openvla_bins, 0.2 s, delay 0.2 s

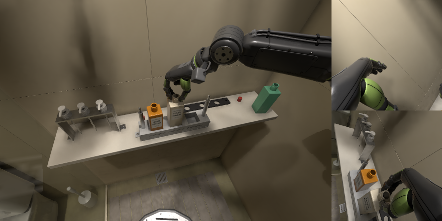R 36 -47 500, -1 66 75, -85 -40 34, 16, tips 15 31 124, 23 63 125, 6 61 124, -10 43 56, -22 41 51. L -109 -324 122, 5 45 89, -20 88 -44, 96, tips 15 12 123, 21 -106 124, 4 -106 125, -13 -107 122, -28 -104 102. Base. Head 2 49. Camera 531, 0 -66 -75

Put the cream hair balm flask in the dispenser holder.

128 134 137 128 128 128 4 128 128 128 128 128 128 128 128 128 128 128 128 128 128 128 128 128 128 128 128 128 255 128 128 128 128 128 128 128 128 128 128 128 128 128 128 128 128 128 128 128 128
